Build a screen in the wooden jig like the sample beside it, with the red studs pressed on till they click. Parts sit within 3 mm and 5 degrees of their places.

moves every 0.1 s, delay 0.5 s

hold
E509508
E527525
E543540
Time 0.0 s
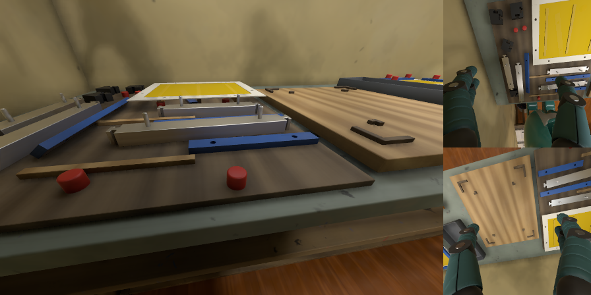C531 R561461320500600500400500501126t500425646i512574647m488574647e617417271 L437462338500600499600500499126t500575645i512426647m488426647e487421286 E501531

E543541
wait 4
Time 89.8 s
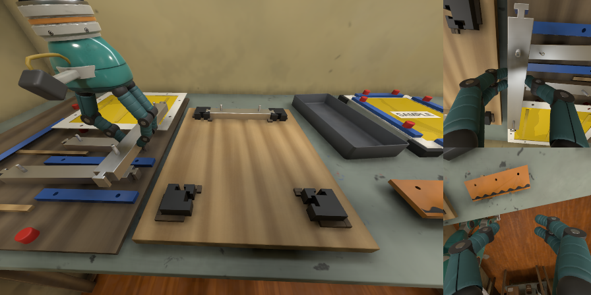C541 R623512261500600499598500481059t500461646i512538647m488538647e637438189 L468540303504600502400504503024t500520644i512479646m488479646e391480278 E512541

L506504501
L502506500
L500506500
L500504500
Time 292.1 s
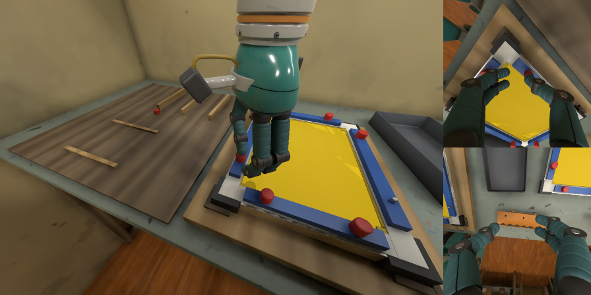C541 R623511262500600499598500481060t500461645i512538646m488538646e638439190 L516540290500600500467500595024t500521645i512480647m488480646e442483298 E512541

L499517498t500507505
Lt500508505
Lt500510506
Lt500511506
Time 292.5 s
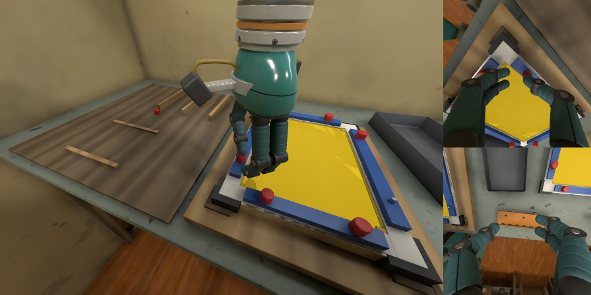C541 R623511262500600499598500481060t500461645i512538646m488538646e638439190 L516541291500600502467498594021t500518643i512480647m488480646e442483298 E512541

L499513498t500512506
L499507498t500512506
L497500501497499499500t500512506
L493495506497497499500t500512505
L483493517498492500500
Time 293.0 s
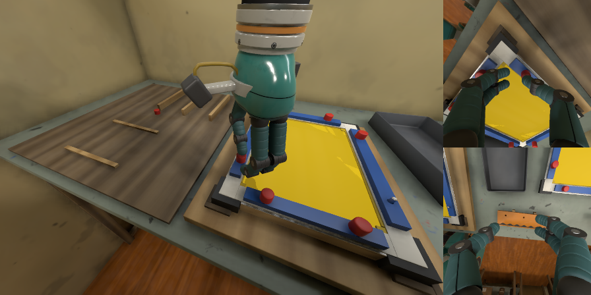C541 R623511262500600499598500481060t500461645i512538646m488538646e638439191 L516541291500600503467497594020t500517642i512480647m488480646e443483298 E512541

L473495529499485500500t500499499
L464498539499479499500t500493497
L457501545499476499500t500492497
L454501549499475500500t500495498
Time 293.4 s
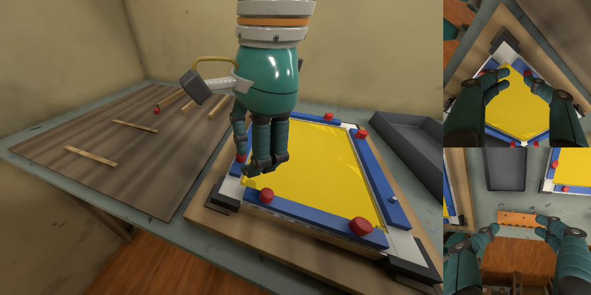C541 R623511262500600499598500481060t500461645i512538646m488538646e638439190 L516540290500600502467499594024t500520646i512480647m488480646e442483298 E512541

L454501549500474500500
L455500549500474500500
L455501548500474500500
L455501549500474500500
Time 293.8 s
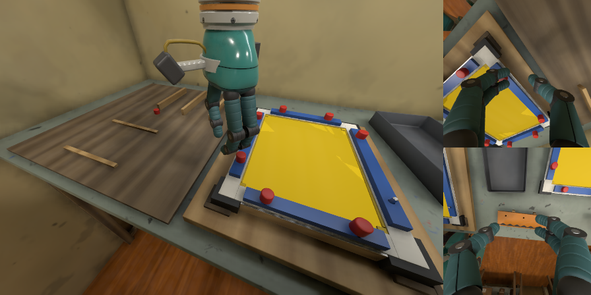C541 R623511262500600500598500481060t500461645i512538646m488538646e638439190 L505538301500600500449500586030t500526648i512480647m488480646e431481297 E512541

L455501549500474500500
L456503548501475500500
L457508546501476500500
L462513539500479500500
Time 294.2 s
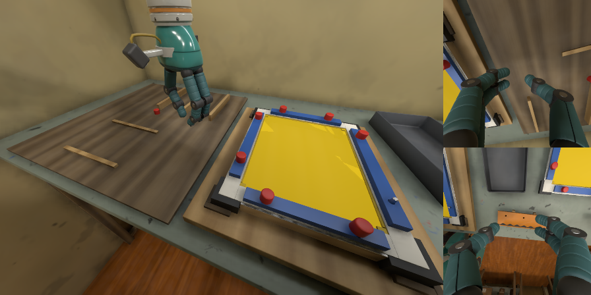C541 R623511262500600500598500481060t500461645i512538646m488538646e638439190 L486538322501600499420501560025t500522646i512480647m488480646e416479294 E512541

L471517531500483500500
L481517522501489501500
L490515512501494501500
L496509505
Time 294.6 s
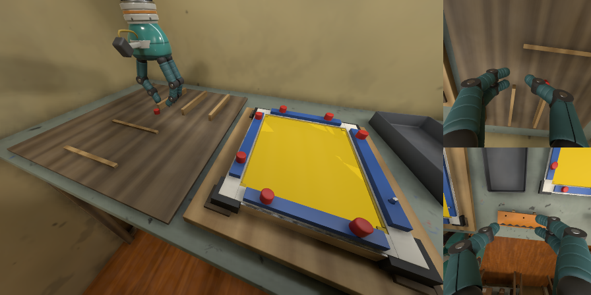C541 R623511262500600500598500481060t500461645i512538646m488538646e638439190 L466539343501600499403502526025t500522646i512480647m488480646e411477292 E512541

L499504501500499500500
hold
L500501500
hold
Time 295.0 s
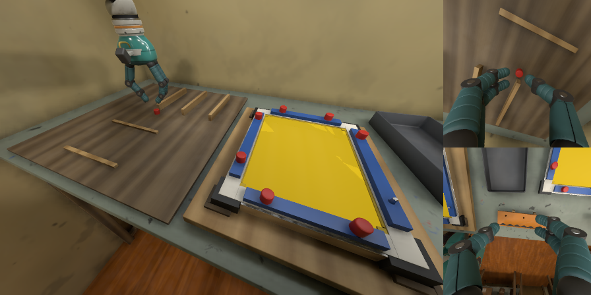C541 R623511262500600499598500481060t500461645i512538646m488538646e638439190 L453545357502600499400502500025t500522646i512480647m488480646e415480293 E512541

L500503500e499498500
L501508500
L500512500
L500514499
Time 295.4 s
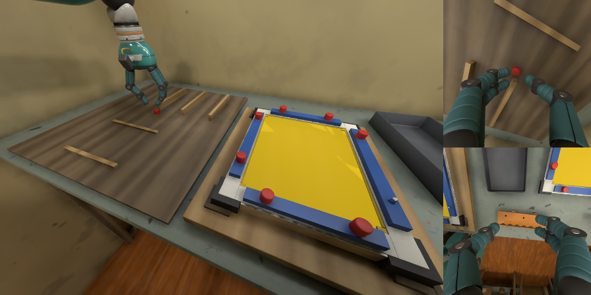C541 R623511262500600499598500481060t500461645i512538646m488538646e638439190 L452547358501600500400501498025t500522646i512480647m488480646e416481293 E512541

L500513500
L500511500
L500508500t500494500i500505500m500505500
L500505500
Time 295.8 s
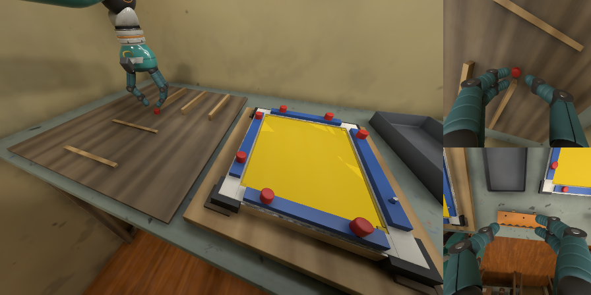C541 R623511262500600499598500481060t500461645i512538646m488538646e638439190 L452549358501600500400501498025t500522646i512480647m488480646e416480293 E512541

L500503500t500494500i500505500
Lt500495500i500505500m500505500
Li500505500m500505500
Lt500497499i500502500m500501500
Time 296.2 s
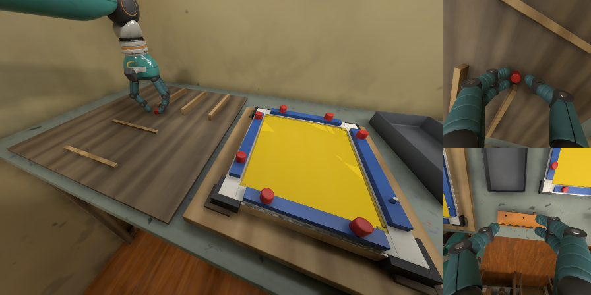C541 R623511262500600499598500481060t500461645i512538646m488538646e638439190 L452554358501600500400501498025t500521646i512480647m488480646e417483293 E512541

Lt500490496i500506498m500505498
Lt500489495i500506497m500506497
Li500507497m500507497
L501496499t500490496i500508497m500508497
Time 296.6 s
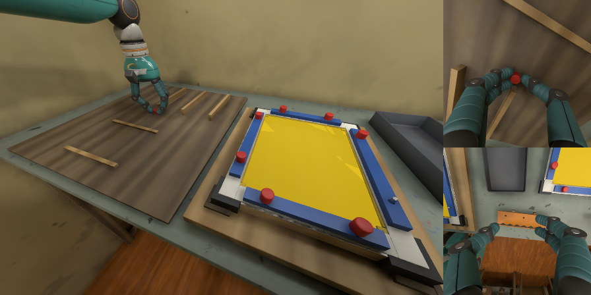C541 R623511262500600499598500481060t500461645i512538646m488538646e638439190 L452555358501600500400501498012t500515646i512486647m488485647e417484293 E512541

L501488499t500488495i500509496m500509496
L505478496501502500500t500487494i500510496m500510496
L515470489500504500500i500511496m500511496
L528470480500507500500
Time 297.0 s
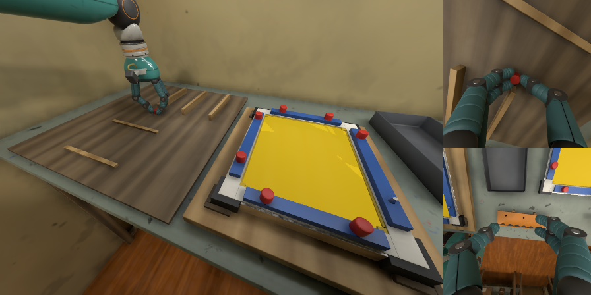C541 R623511262500600499598500481060t500461645i512538646m488538646e638439190 L452555358501600500400501498008t500512645i512488646m488487646e417484293 E512541

L542477470500511500500
L550487463500514500500e505495503
L554494460499515500500
L554499459499515500500
